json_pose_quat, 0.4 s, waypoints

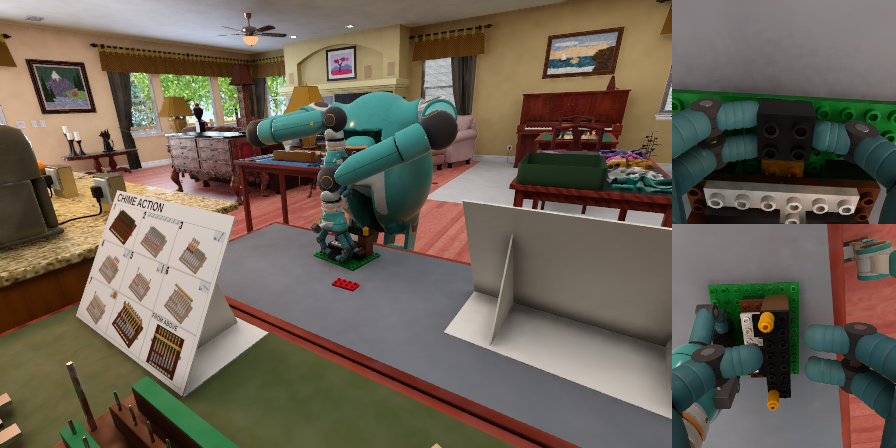R 339 42 163, 0 0 -100, -99 15 0, 25, tips 0 -22 129, 12 20 131, -12 20 131. L 441 96 12, -1 2 -100, -17 -99 -2, 26, tips 0 23 129, 12 -21 130, -12 -21 130. Base. Camera 1183 609 436, -78 -53 -33, -55 83 -4
{"right": {"position": [0.339, 0.042, 0.163], "rotation": [0.002, -0.652, 0.758, 0.001], "gripper": 0.025, "thumb": [0.000, -0.022, 0.129], "index": [0.012, 0.020, 0.131], "middle": [-0.012, 0.020, 0.131]}, "left": {"position": [0.441, 0.096, 0.012], "rotation": [0.011, -0.996, 0.083, 0.008], "gripper": 0.026, "thumb": [0.000, 0.023, 0.129], "index": [0.012, -0.021, 0.130], "middle": [-0.012, -0.021, 0.130]}, "base": [0.000, 0.000, 0.000]}

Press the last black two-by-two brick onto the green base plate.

{"right": {"position": [0.339, 0.041, 0.163], "index": [0.012, 0.021, 0.131]}, "left": {"position": [0.441, 0.096, 0.009], "gripper": 0.011, "thumb": [0.000, 0.013, 0.125], "index": [0.012, -0.012, 0.126], "middle": [-0.012, -0.012, 0.127]}}
